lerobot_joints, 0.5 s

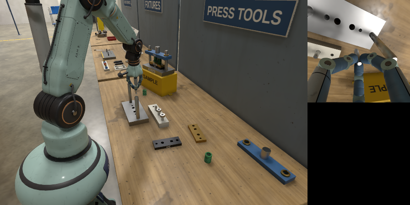R joints -43 19 113 6 37 -45, 329 345 156, 3 18 -98, 12 97 19, 5, tips 0 -10 146, 9 5 146, -9 5 146. Torso joints 319. Base. Camera 124 -617 608, 27 83 -50, 95 -32 -2
{"j1.pos": -43.1, "j2.pos": 18.6, "j3.pos": 113.4, "j4.pos": 6.2, "j5.pos": 36.6, "j6.pos": -44.6, "grip.pos": 4, "thumb_x.pos": 0.0, "thumb_y.pos": -10.5, "thumb_z.pos": 146.3, "index_x.pos": 8.9, "index_y.pos": 5.5, "index_z.pos": 146.3, "middle_x.pos": -9.2, "middle_y.pos": 5.4, "middle_z.pos": 146.1, "t1.pos": 319.0, "forward.pos": 0.0, "left.pos": 0.0, "turn_left.pos": 0.0}

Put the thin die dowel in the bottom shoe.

{"j1.pos": -46.5, "j2.pos": 22.8, "j3.pos": 115.5, "j4.pos": 6.6, "j5.pos": 32.0, "j6.pos": -49.2, "grip.pos": 0, "thumb_x.pos": 0.0, "thumb_y.pos": -3.2, "thumb_z.pos": 142.7, "index_x.pos": -1.8, "index_y.pos": 0.1, "index_z.pos": 140.3, "middle_x.pos": 2.2, "middle_y.pos": -1.3, "middle_z.pos": 140.1, "t1.pos": 319.0, "forward.pos": -0.1, "left.pos": 0.1, "turn_left.pos": 0.0}
